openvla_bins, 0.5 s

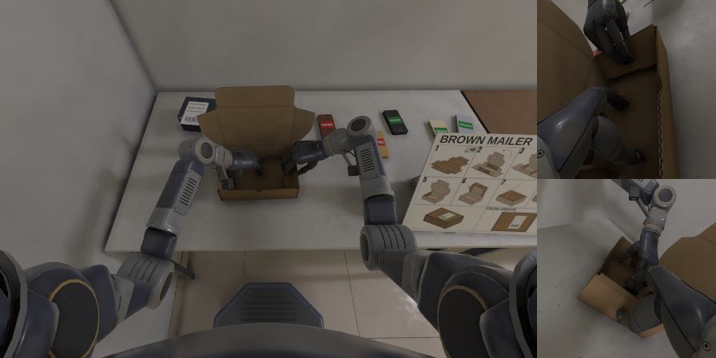R 81 -23 754, -30 49 82, -95 -11 -29, 22, tips 15 30 124, 23 67 125, 6 66 125, -10 43 61, -22 39 56. L -70 -4 777, 1 50 86, -85 45 -26, 80, tips 14 1 124, 24 -94 126, 6 -93 125, -10 -41 64, -21 -39 58. Base. Head 0 59. Camera 682, 0 -51 -86

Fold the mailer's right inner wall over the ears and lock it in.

128 127 127 128 125 130 9 129 133 126 127 124 127 128 124 127 128 128 127 128 129 127 128 128 128 128 128 128 210 128 128 128 128 128 128 128 128 128 128 128 128 128 128 128 128 128 128 128 128
